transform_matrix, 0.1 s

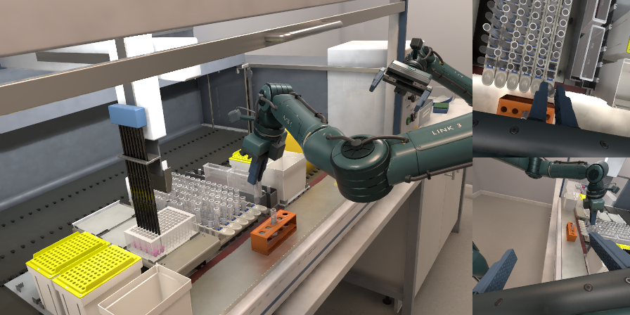R 418 -105 260, -1 95 -30, 91 13 39, 110. L 621 244 131, 34 1 -94, 0 -100 -1, 12. Camera 64 976 539, 60 -72 -36, -79 -61 -8
right matrix: -0.409 0.913 -0.013 0.418 0.266 0.133 0.955 -0.105 0.873 0.387 -0.297 0.260; gripper: 0.110
left matrix: 0.940 -0.004 0.340 0.621 -0.006 -1.000 0.005 0.244 0.340 -0.007 -0.940 0.131; gripper: 0.012

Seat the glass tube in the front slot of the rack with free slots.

right matrix: -0.408 0.913 -0.014 0.418 0.265 0.133 0.955 -0.105 0.873 0.386 -0.297 0.260
left matrix: 0.939 -0.006 0.345 0.624 -0.008 -1.000 0.004 0.245 0.345 -0.007 -0.939 0.129; gripper: 0.009
